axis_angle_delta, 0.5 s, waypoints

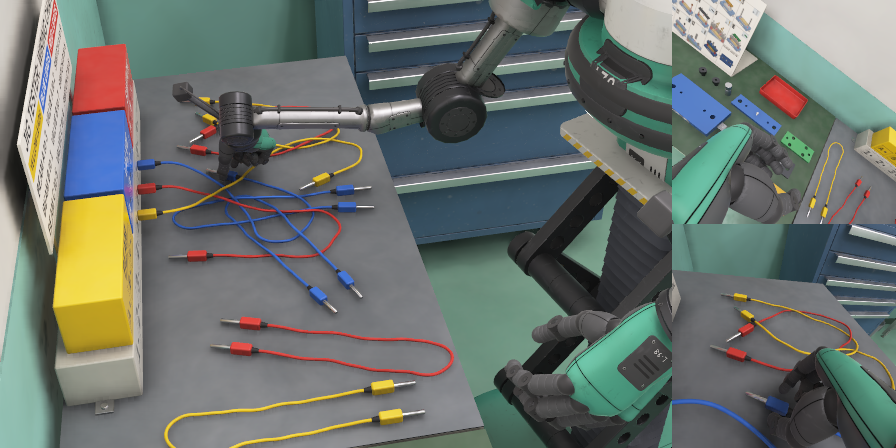R 459 -510 24, 27 -26 -93, -74 -67 -3, 14, tips 15 26 124, 15 67 125, 7 43 74, -10 40 66, -21 39 60. L 422 304 318, 14 -81 -57, -81 -42 40, 25, tips 15 -26 124, 21 -67 126, 4 -67 125, -12 -68 122, -27 -69 109. Base. Camera 804 769 939, -30 -72 -62, -91 41 -3

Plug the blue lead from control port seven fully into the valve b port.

right position: 0.2 -0.1 -0.7; rotation: 0.59 0.78 0.23 0.3; gripper: 1.2; thumb: 0.0 0.2 0.0; index: 0.0 -0.2 0.0; middle: 0.0 0.0 0.0; ring: 0.0 0.0 0.0; little: 0.0 0.0 0.0
left position: 0.0 0.0 0.0; gripper: 2.6; middle: 0.0 0.0 0.0; ring: 0.0 0.0 0.0; little: 0.0 0.0 0.0
base: 0.0 0.0 0.0
